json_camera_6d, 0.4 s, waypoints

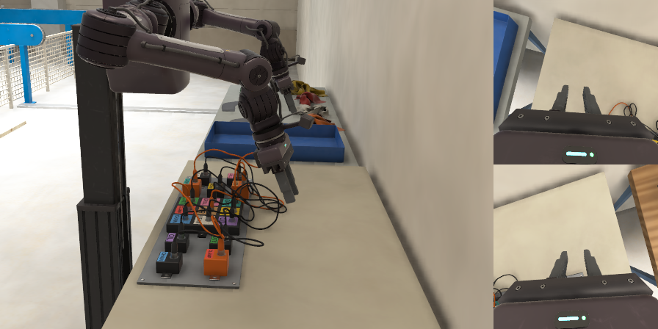R 95 63 1224, 34 91 24, -24 33 -91, 32. L 160 -197 1995, 35 88 33, 12 30 -95, 28. Base. Camera 670, 2 -95 -31
{"right": {"position": [0.095, 0.063, 1.224], "rotation": [0.908, -0.257, -0.332, -0.239, 0.333, -0.912], "gripper": 0.032}, "left": {"position": [0.160, -0.197, 1.995], "rotation": [0.928, -0.372, -0.006, 0.116, 0.305, -0.945], "gripper": 0.028}, "base": [0.000, 0.000, 0.000]}

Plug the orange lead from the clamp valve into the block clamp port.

{"right": {"position": [0.111, 0.060, 1.193], "rotation": [0.911, -0.270, -0.311, -0.230, 0.293, -0.928], "gripper": 0.032}, "left": {"position": [0.160, -0.196, 1.995], "rotation": [0.928, -0.372, -0.006, 0.116, 0.303, -0.946], "gripper": 0.028}, "base": [0.000, 0.000, 0.000]}
